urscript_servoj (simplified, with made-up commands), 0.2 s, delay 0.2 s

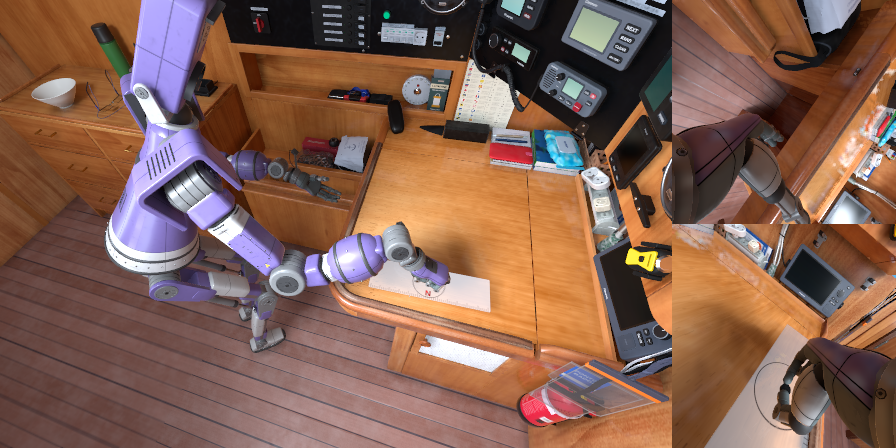R joints 48 28 19 85 7 -78 18, 531 -514 116, -1 0 -100, 76 -65 0, 4, tips 18 33 106, 18 60 108, 7 45 63, -10 43 56. L joints 27 25 -33 101 45 -23 133, 486 6 78, 53 -83 19, -37 -3 93, 96, tips 15 12 123, 21 -106 124, 4 -106 125, -13 -107 121. Torso joints 409. Camera 140 -800 958, 24 57 -78, 88 -46 -6
right: servoj([0.8421, 0.4873, 0.3357, 1.4760, 0.1223, -1.3637, 0.3138])
right: rq_move(244)
right: set_thumb([0.018, 0.033, 0.106])
right: set_index([0.018, 0.060, 0.108])
right: set_middle([0.007, 0.045, 0.063])
right: set_ring([-0.010, 0.043, 0.056])
left: servoj([0.4778, 0.4367, -0.5795, 1.7644, 0.7835, -0.3989, 2.3167])
left: rq_move(0)
left: set_thumb([0.015, 0.012, 0.123])
left: set_index([0.021, -0.106, 0.124])
left: set_middle([0.004, -0.106, 0.125])
left: set_ring([-0.013, -0.107, 0.121])
set_torso([0.409])

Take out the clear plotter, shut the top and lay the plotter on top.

right: servoj([0.9858, 0.3785, 0.1899, 1.3168, -0.0231, -1.2943, 0.4215])
right: rq_move(254)
right: set_thumb([0.018, 0.040, 0.102])
right: set_index([0.019, 0.053, 0.104])
left: servoj([0.4807, 0.4381, -0.5825, 1.7624, 0.7883, -0.3960, 2.3147])
left: rq_move(1)
left: set_index([0.021, -0.105, 0.124])
left: set_ring([-0.013, -0.107, 0.122])
